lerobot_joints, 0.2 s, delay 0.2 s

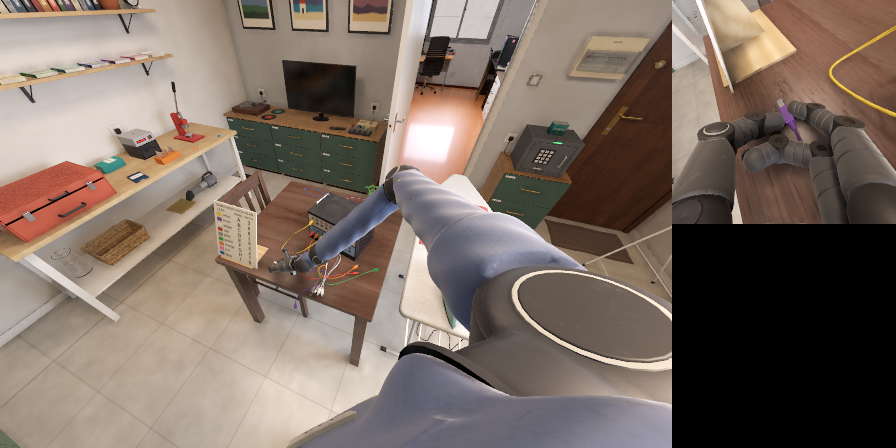R joints 70 36 -128 84 9 -30 -150, 887 -193 762, 70 25 -67, 11 -96 -24, 0, tips 0 -11 166, 15 14 176, -15 -25 119. Torso joints 911. Base. Camera 127 -51 1731, 61 -39 -69, -54 -84 0
{"j1.pos": 70.1, "j2.pos": 35.6, "j3.pos": -128.2, "j4.pos": 84.2, "j5.pos": 9.4, "j6.pos": -29.8, "j7.pos": -150.1, "grip.pos": 0, "thumb_x.pos": 0.0, "thumb_y.pos": -10.8, "thumb_z.pos": 166.4, "index_x.pos": 15.2, "index_y.pos": 13.5, "index_z.pos": 176.2, "middle_x.pos": -15.2, "middle_y.pos": -25.3, "middle_z.pos": 118.9, "t1.pos": 911.2, "forward.pos": 0.0, "left.pos": 0.0, "turn_left.pos": 0.0}

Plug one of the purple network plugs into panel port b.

{"j1.pos": 74.6, "j2.pos": 39.7, "j3.pos": -125.9, "j4.pos": 84.5, "j5.pos": 2.1, "j6.pos": -13.7, "j7.pos": -143.1, "grip.pos": 0, "thumb_x.pos": 0.0, "thumb_y.pos": 1.9, "thumb_z.pos": 159.1, "index_x.pos": 15.2, "index_y.pos": -1.7, "index_z.pos": 169.4, "middle_x.pos": -15.2, "middle_y.pos": -25.3, "middle_z.pos": 118.8, "t1.pos": 911.3, "forward.pos": 0.0, "left.pos": 0.0, "turn_left.pos": 0.0}
